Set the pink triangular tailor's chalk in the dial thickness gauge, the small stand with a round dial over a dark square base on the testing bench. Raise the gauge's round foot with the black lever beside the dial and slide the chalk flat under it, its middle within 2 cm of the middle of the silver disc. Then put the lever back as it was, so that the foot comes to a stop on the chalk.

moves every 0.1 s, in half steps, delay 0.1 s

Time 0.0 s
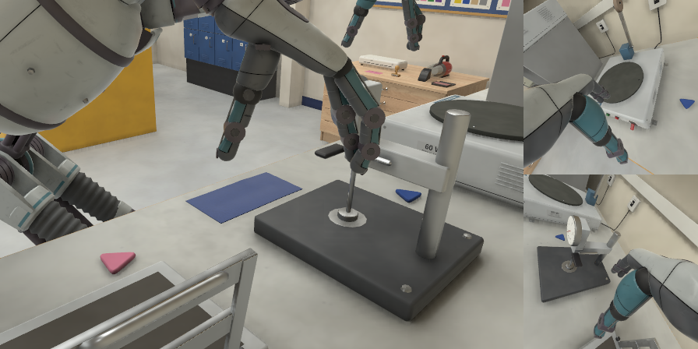C524 R505543362499600500600501498119t521486652i530630654m506630655e391558355 L560528491500600500400500502119t522514652i530370654m506370654e513503602

hold
Re496494499
Re489482496
Re481476495
Re481476495
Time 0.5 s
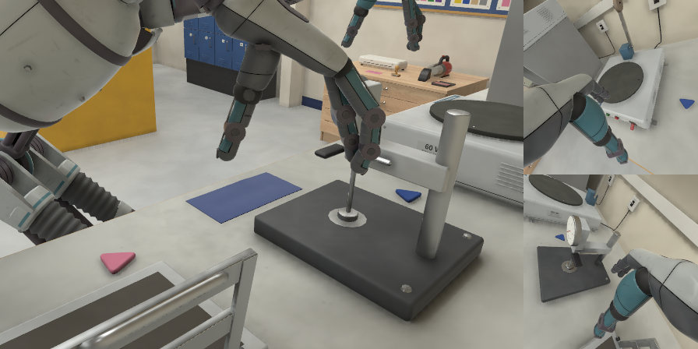C524 R505543362499600500600501498119t521486652i530630654m506630655e390557355 L560528491500600500400500502119t522514652i530370654m506370654e513503602

Re482478496
Re482478496
Re484478496
Re486480497
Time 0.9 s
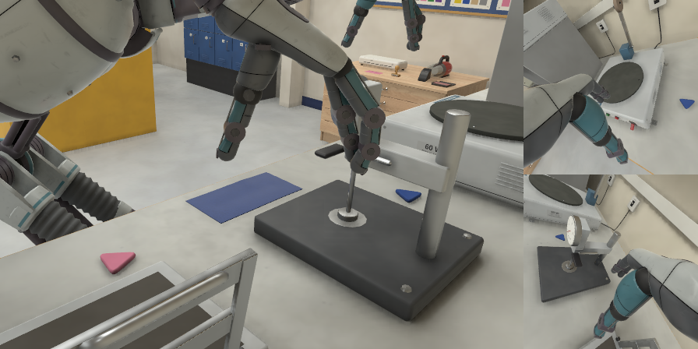C524 R505543362499600500600501498119t521486652i530630654m506630655e386552354 L560528491500600500400500502119t522514652i530370654m506370654e513503602

Re486480497
Re488480498
Re488478498
Re488476498
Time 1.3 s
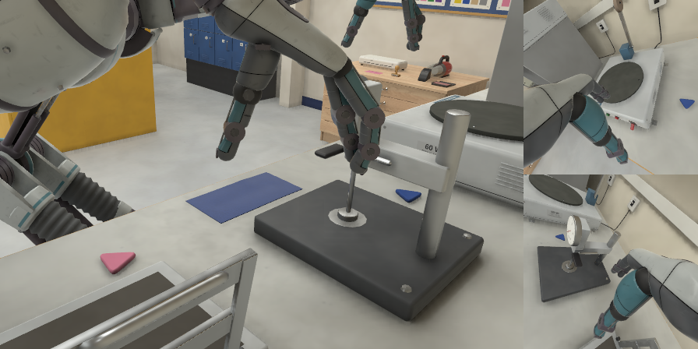C524 R505543362499600500600501498119t521486652i530630654m506630655e383547353 L560528491500600500400500502119t522514652i530370654m506370654e513503602

Re484480498
R500498500e490480498
Re490482498
Re492484499
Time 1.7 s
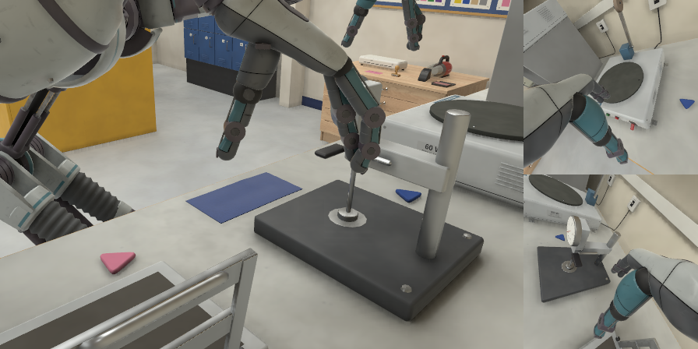C524 R505543362499600500600501498119t521486652i530630654m506630655e380543353 L560528491500600500400500502119t522514652i530370654m506370654e513503602

Re487484500
Re487484500
hold
hold
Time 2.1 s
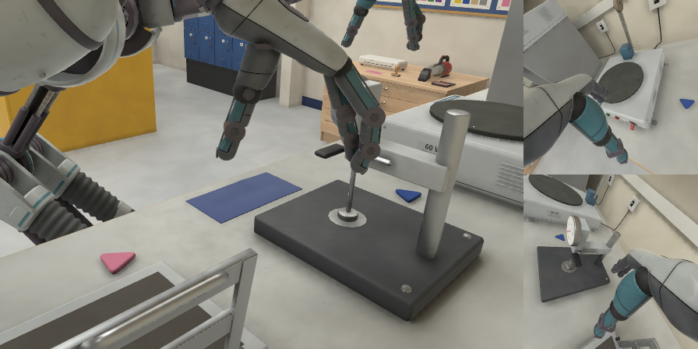C524 R505543362499600500600501498119t521486652i530630654m506630655e378539353 L560528491500600500400500502119t522514652i530370654m506370654e513502602

hold
hold
Ri498500500m500484500
Ri495500500m500452488
Ri493500499m502431459
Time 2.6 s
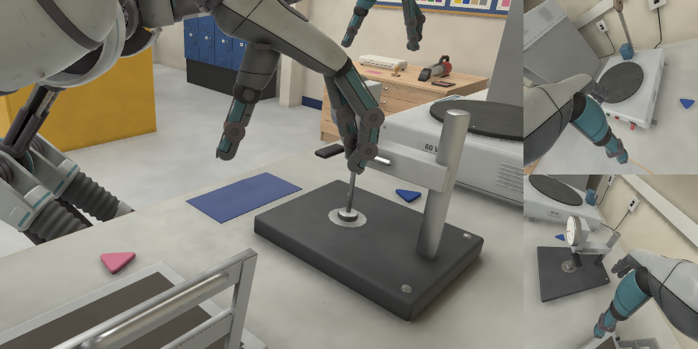C524 R505543362499600500600501498118t521486652i529630654m506621655e378539353 L560528491500600500400500502119t522514652i530370654m506370654e513502603

Ri494500499m503444442
Rm503473453
hold
Rm500499493
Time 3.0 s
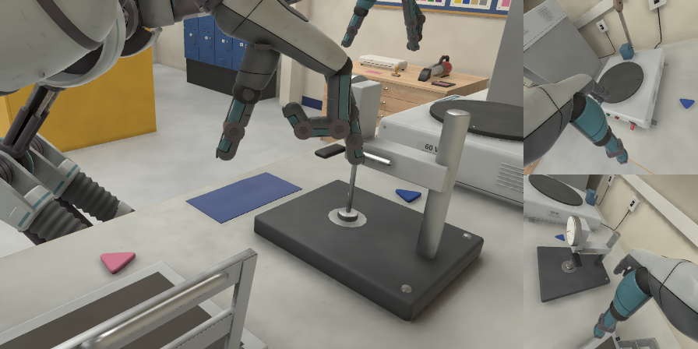C524 R505543362499600500600501498085t521486652i522629653m509555597e378539353 L560528491500600500400500502119t522514652i530370654m506370654e513502603

hold
hold
hold
R495494515506508489500t500503501i499489502
R491490531512514479500t500507501i499486502
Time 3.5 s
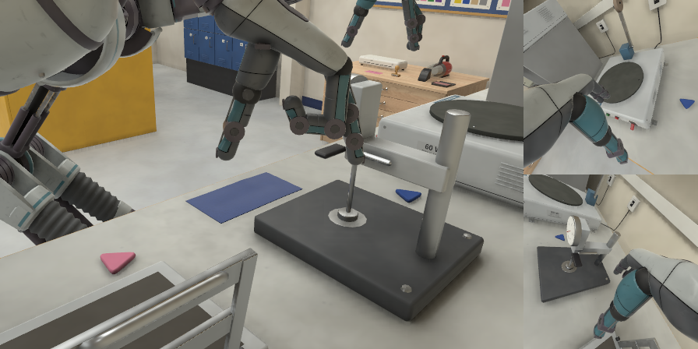C524 R505543362500600500600500498085t521486652i522629653m508555593e378539353 L560528491500600500400500502119t522514652i530370654m506370654e513502602

R486488538514518473500t500510501i500485501e452532515
R488488538514518473500t500511500i500488500
R488490538514516473500t500510500i500489500
R491490537514516473500t500510500i500489495
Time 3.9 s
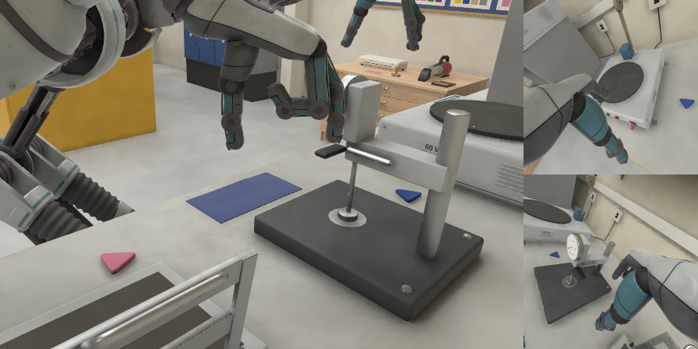C524 R504540370519598508597482484064t522498653i521610654m508555593e369545356 L560528491500600500400500502119t522514652i530370654m506370654e513503603

R489492536514518473500t500510500i500494497
R488490538514518473500t500510499i501495494
R490490539514516473500t500510493i500498496
R490492539514516473500t500506498i500495497m500500499
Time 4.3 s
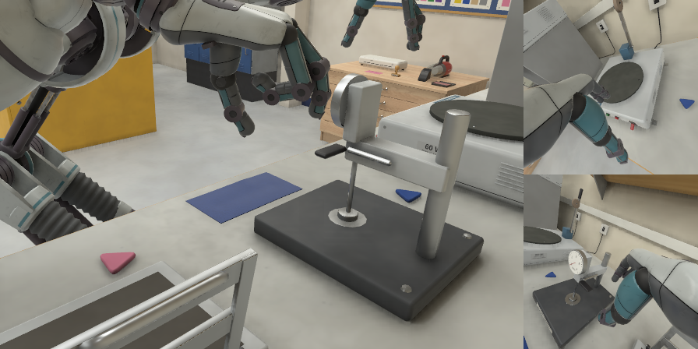C524 R502538379539591514589466470046t522511653i522600649m508555593e360554360 L560528491500600500400500502119t522514652i530370654m506370654e513503602

R490492539516518474500t500511501i501489497m500500496
R490492539515518476500t500498502i500501500m500499500
R491492537513516477500t500501496i499503500m500500501
R492494533510512478500t500503500i500499500m500499500
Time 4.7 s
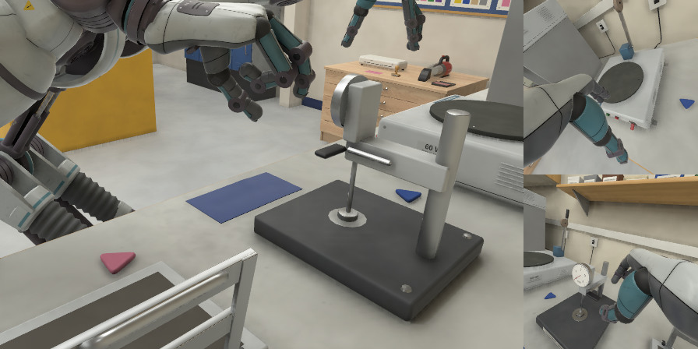C524 R501535387557580516577455455037t522517652i522595647m508554591e354564365 L560528491500600500400500502119t522514652i530370654m506370654e513503602

R495496519507508486500t500497500i500503500m500500501e486522514
R499498508505504493500t500499496
R499500502t498498495
Rt499500496
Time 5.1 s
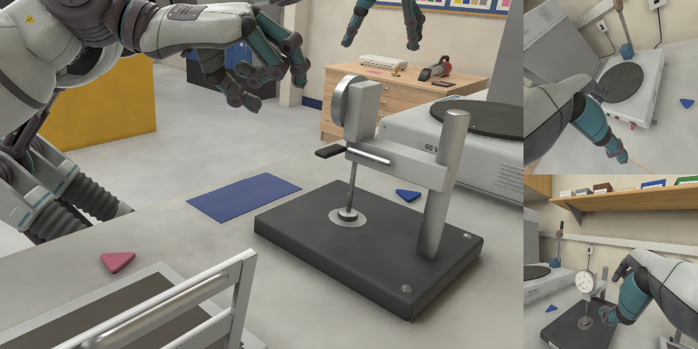C524 R501534391565574516570450449039t522517648i522599647m508554593e352569368 L560528491500600500400500502119t522514652i530370654m506370654e513503602

Rt500499499
hold
R507502498t501502496i500498497
R541516492t502505492i502495492
R576532483t502505492i502495492
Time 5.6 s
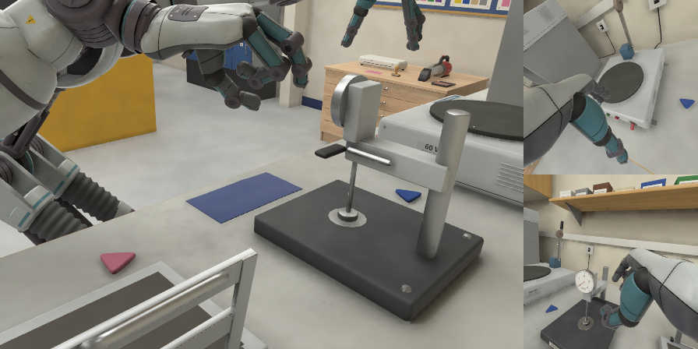C524 R502534391565574516570450449038t522518644i522598645m508554593e352569368 L560528491500600500400500502119t522514652i530370654m506370654e513503602

R592540480t501504495i501498497
R586544480t500505499i500496499m500500498e548468473
R564552487498500499500t500500499i500499498m500501500
R543562492t500501501i500498499
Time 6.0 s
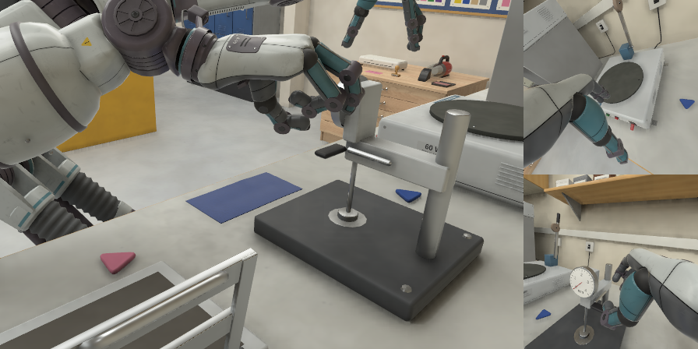C524 R519543386564575517570451449029t523524638i524593640m508554592e362563362 L560528491500600500400500502119t522514652i530370654m506370654e513503602

R525564494t501505499i501495498m500500497
R515564495t500499498i500501499m500500501
R509560493t500500499i500500499m500499500e487516508
R507550492t500497498i500504499m500500502e492510505
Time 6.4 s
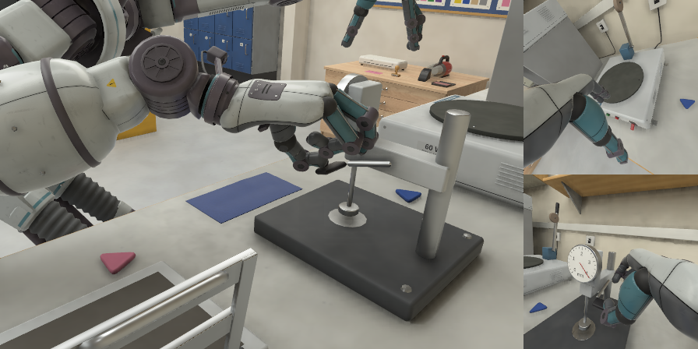C524 R525557385565575516570450449027t524525636i524591637m508554592e364564362 L560528491500600500400500502119t522514652i530370654m506370654e513503602

R504528495t500498499
R503510499
hold
R500500500
